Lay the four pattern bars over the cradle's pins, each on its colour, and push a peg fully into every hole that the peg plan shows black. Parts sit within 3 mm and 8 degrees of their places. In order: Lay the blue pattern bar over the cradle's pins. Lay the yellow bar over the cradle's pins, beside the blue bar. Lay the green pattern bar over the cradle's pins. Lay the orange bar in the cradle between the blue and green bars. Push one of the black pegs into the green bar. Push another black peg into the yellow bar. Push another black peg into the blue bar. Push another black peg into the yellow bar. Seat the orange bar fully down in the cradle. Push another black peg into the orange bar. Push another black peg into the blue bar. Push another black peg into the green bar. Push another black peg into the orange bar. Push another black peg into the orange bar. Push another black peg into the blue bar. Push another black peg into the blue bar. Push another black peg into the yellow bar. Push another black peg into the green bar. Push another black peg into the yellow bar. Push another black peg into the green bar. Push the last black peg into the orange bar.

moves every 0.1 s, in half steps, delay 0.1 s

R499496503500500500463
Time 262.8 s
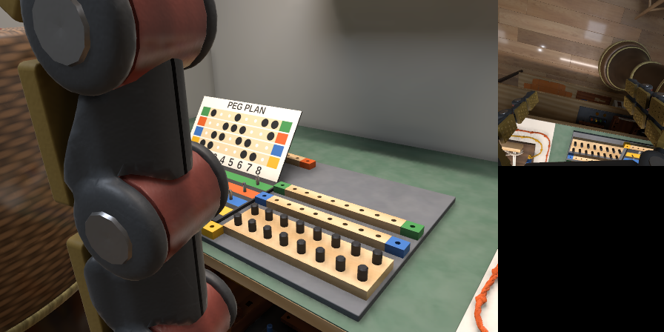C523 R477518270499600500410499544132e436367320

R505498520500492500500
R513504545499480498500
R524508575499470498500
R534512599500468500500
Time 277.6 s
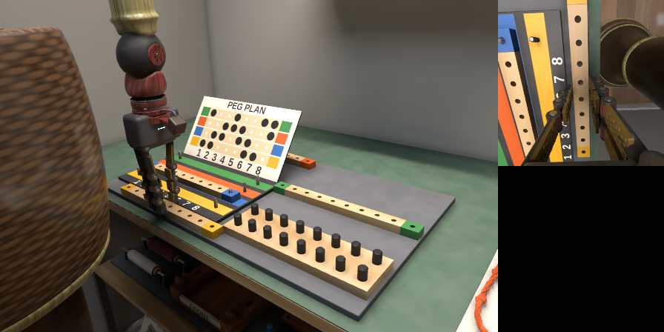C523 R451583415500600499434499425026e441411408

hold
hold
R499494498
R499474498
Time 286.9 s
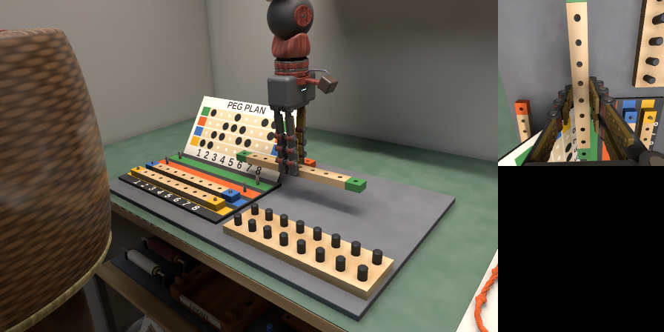C523 R511573431500600499434499425025e470410408

R406494567
R404496568
R402498567
R403498566
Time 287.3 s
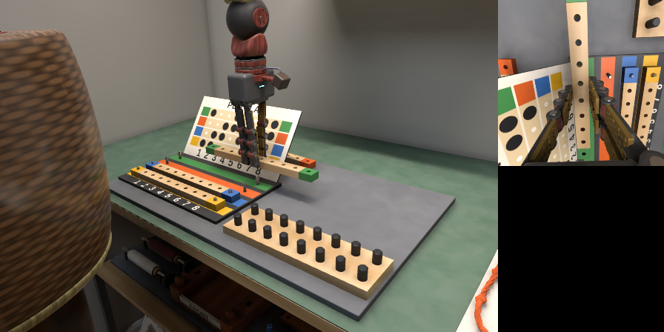C523 R492573445500600498434499425025e459407419

R405498565
R408502562
R428510549
R453518532
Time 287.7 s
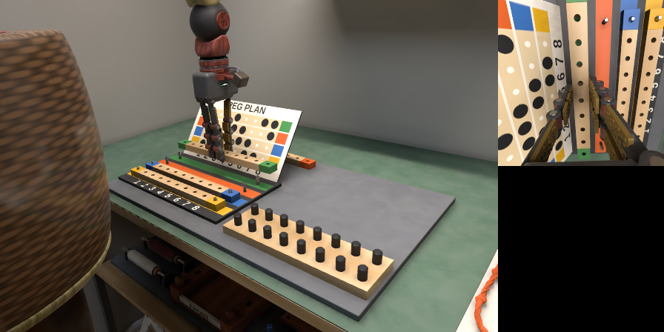C523 R474574458500600498434499425025e449407429

R478514513
hold
hold
R501496497
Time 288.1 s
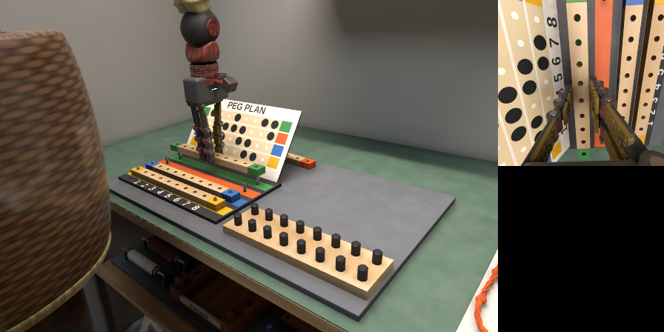C523 R471576460499600499434499425025e448409430

hold
hold
R500502500
R499504498
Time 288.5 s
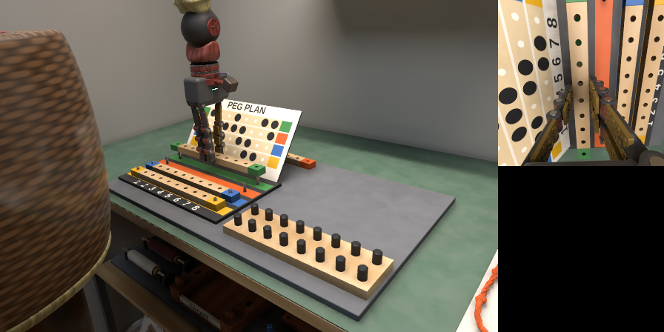C523 R472576460499600499434499425025e448409431

R499506498
R499506498
R499512498
R499520498
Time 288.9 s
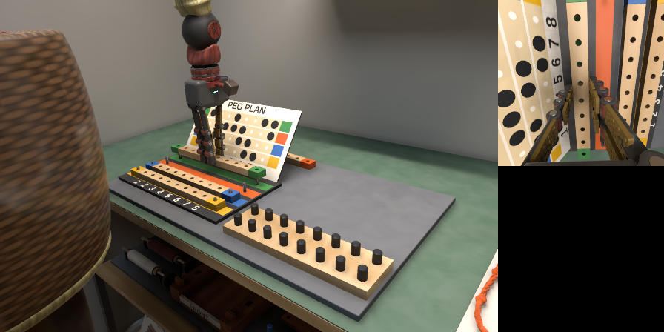C523 R472579460499600499433499425025e449411431

R499524498
R499518498
R499510498502500499500
hold
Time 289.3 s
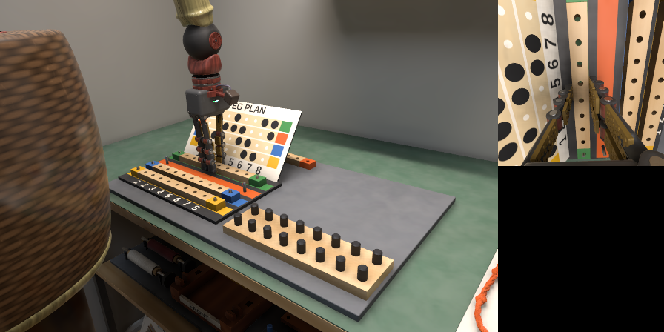C523 R472583460499600499433499425025e450415433

R499500498
hold
R499500498500500500510
R499500498500500500504
R499496498
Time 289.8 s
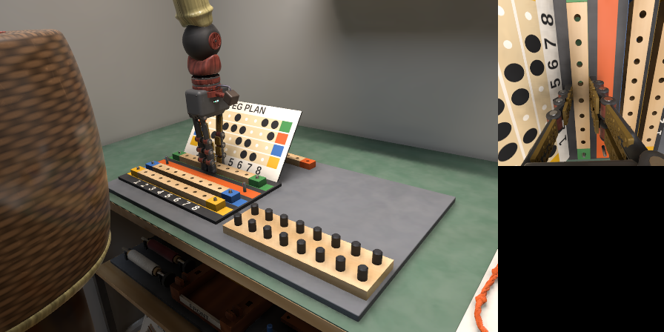C523 R472583460499600499433499425025e450415433

R501476497
R505452493502500499510
R528440475
R551446454
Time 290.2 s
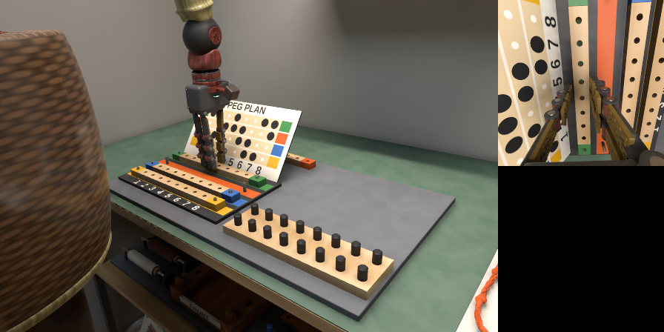C523 R473577459500600500433500425030e449408429

R572466439
R585486433
R589500428
R589500428
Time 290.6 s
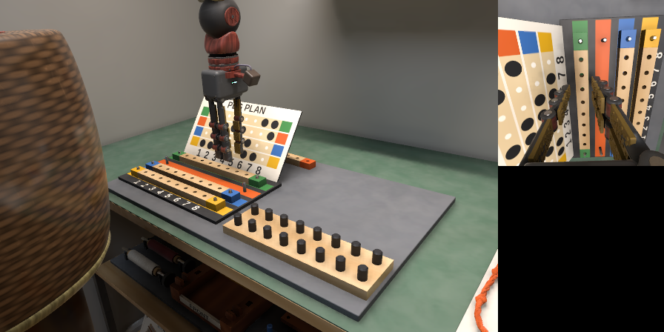C523 R488572446499600500433500425037e459406418

R588498429495502503500
R589498431491504504500
R596500445489504505500
R600502463490504507500
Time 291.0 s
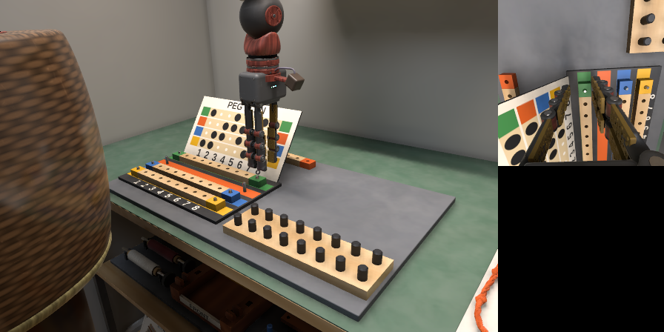C523 R506572432496600497432495427037e470410410

R604504497490504507500
R600508530489504505500
R590508560489504505500
R579508577489504505500
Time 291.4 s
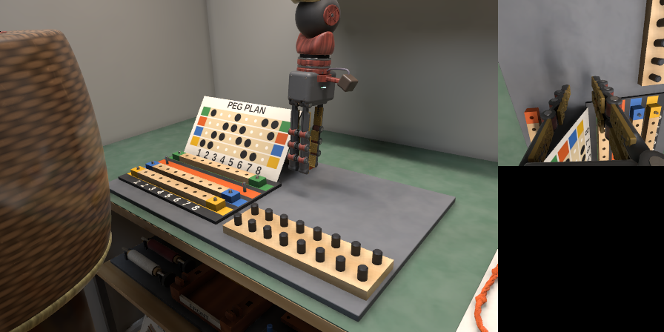C523 R528574433490599491431486429037e481422413

R564508589
R547508593
R504504594
R463502592
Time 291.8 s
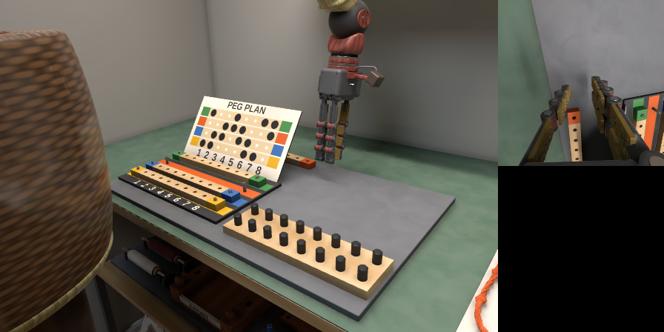C523 R541576452487598486430481431037e484435423

R431500586
R419498579502500499500
R414498574
R412502571
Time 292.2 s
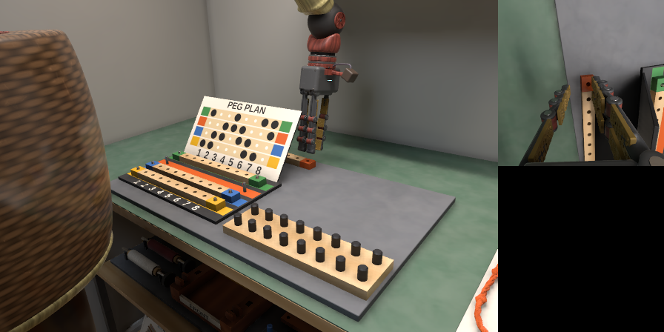C523 R528577470488598487430482431037e476434433

R415502572
R420500567
R433502554
R449504537
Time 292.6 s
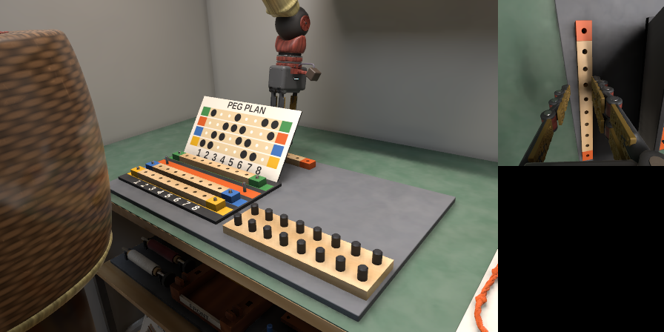C523 R511578484488598487430482431037e467434442

R472502516
R489498505
R499496498
hold
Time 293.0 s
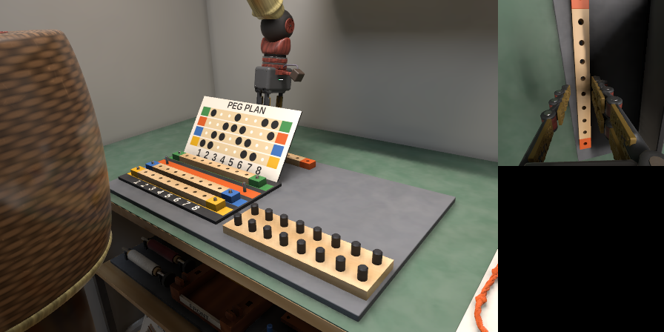C523 R506579488488598487430482431037e466434443

hold
hold
R493510495
R489524492500498500500
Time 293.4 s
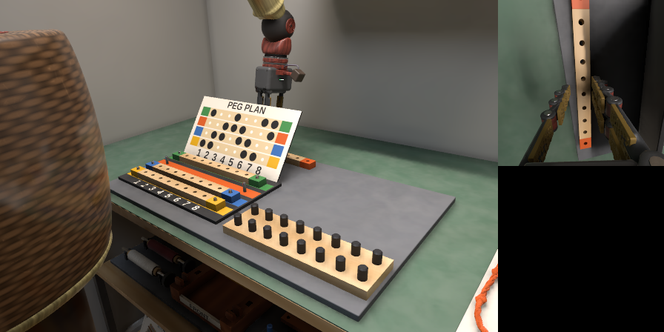C523 R506579488487598487430482431037e466434443

R488528490
R494518496
R496508496
hold
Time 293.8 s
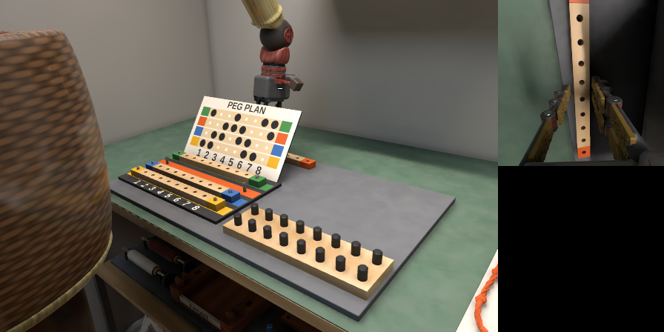C523 R505585487487598487431482430036e466438444

hold
R497496499500500500464
hold
hold
hold
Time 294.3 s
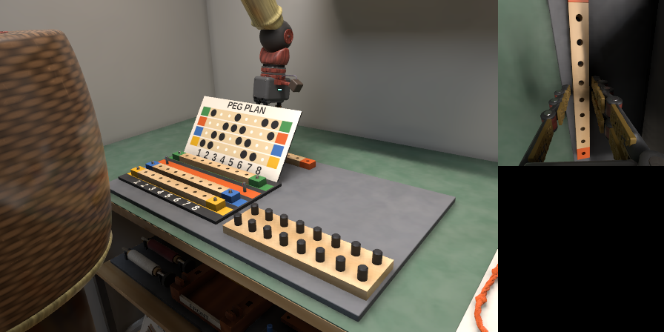C523 R505584487487598487431482430037e466438444

hold
hold
hold
hold
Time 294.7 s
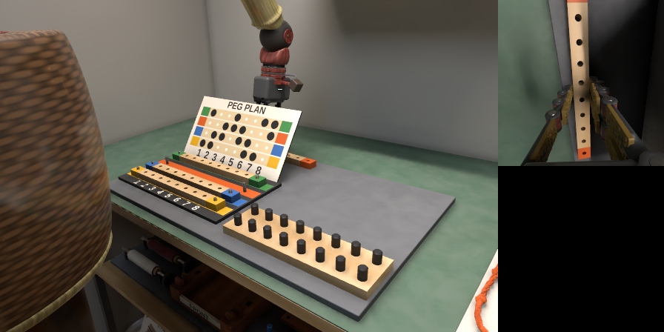C523 R505584487487598487431482430027e466438444

hold
hold
R499492498
R505476497
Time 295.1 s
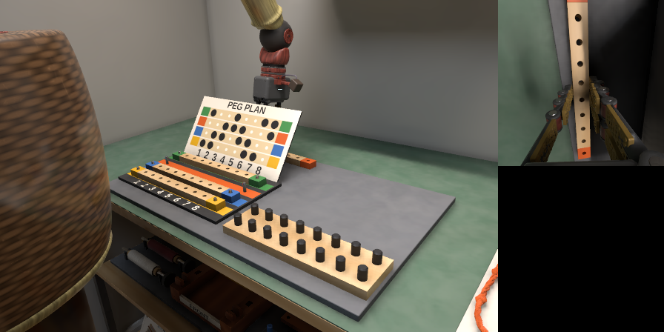C523 R505584487487598487431482430026e466437444

R517462489
R542460468
R566470445
R582484428
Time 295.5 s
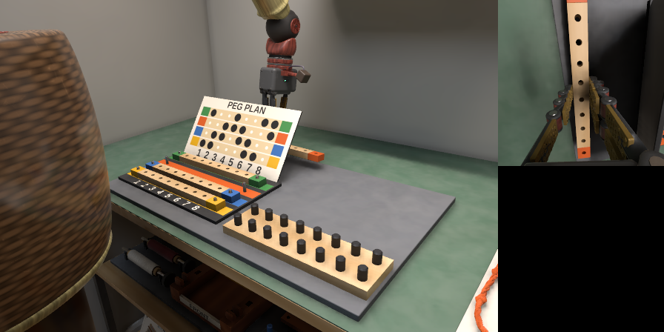C523 R513578481487598487431482430026e470433439

R589490424
R589492422
R587492423
R584490422
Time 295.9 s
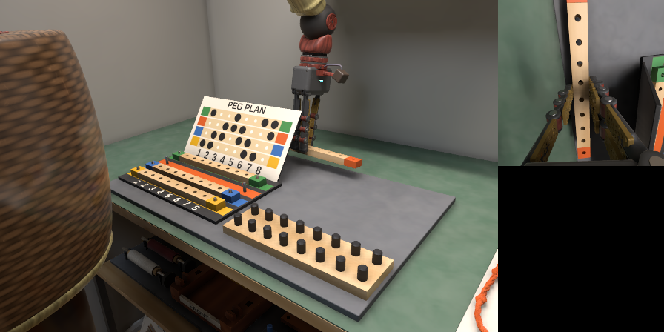C523 R532577465486598487431481430026e480435429

R582490423
R584490422501500497500
R584492422
R580490419501498497500
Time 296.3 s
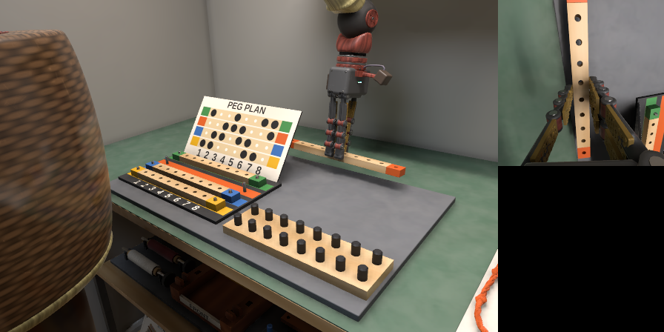C523 R550576449487598488431482430026e489438419

R572490415
R539488404500498496500
R500486397502498495500
R458482398
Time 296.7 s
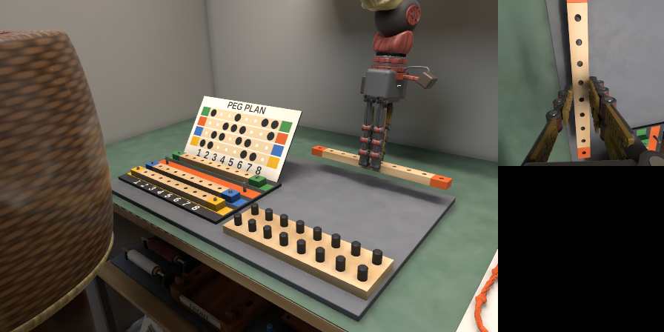C523 R559575429489599489431484429026e493435407

R432482404
R416484417500500500500
R407486430500498500500
R397490455500498500500
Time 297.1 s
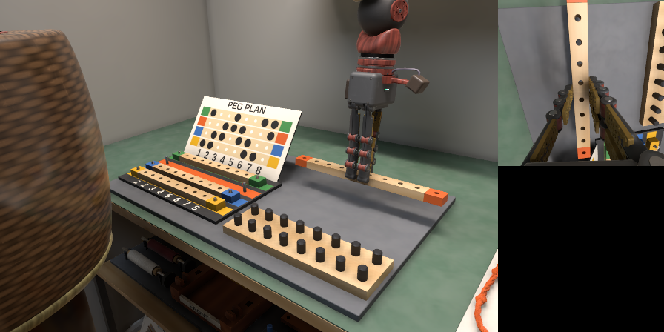C523 R543572412491599490432487428026e488420398

R388492482
R387494516500500500500
R392494543502498499500
R397496558
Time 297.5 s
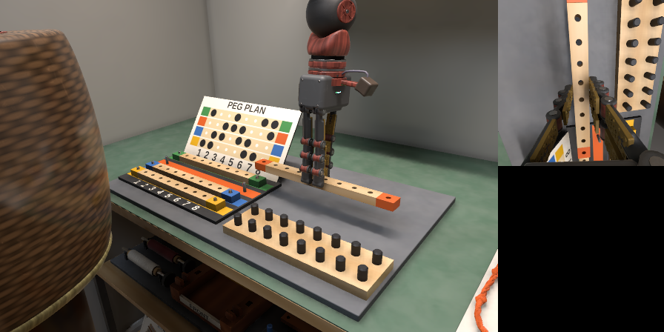C523 R521571413492599491432488428026e479411401

R401496561
R402498563503500501500
R401498565
R401498565503498501500
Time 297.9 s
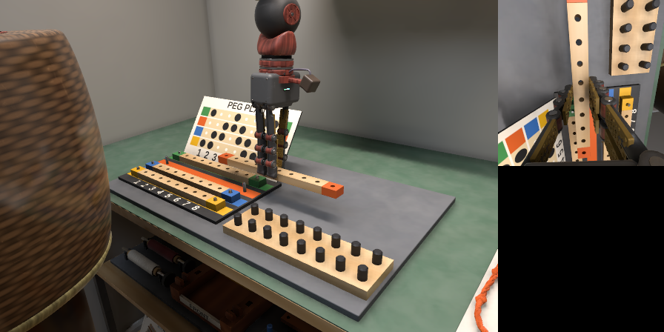C523 R500572427493599491433489427026e469407411

R402496567504498498500
R401498565
R401498565
R401502565503500501500
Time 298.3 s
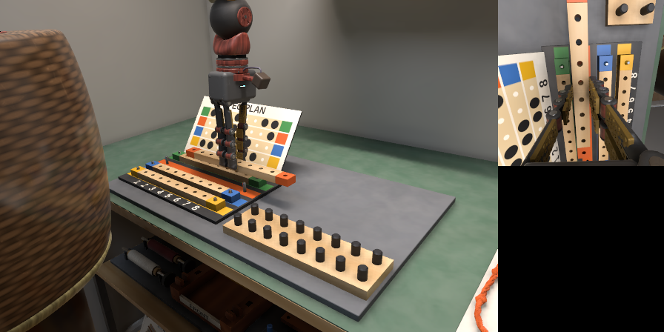C523 R480572441495600492433490426026e457404422

R407504564
R428514549503498501500
R453520530
R478516513
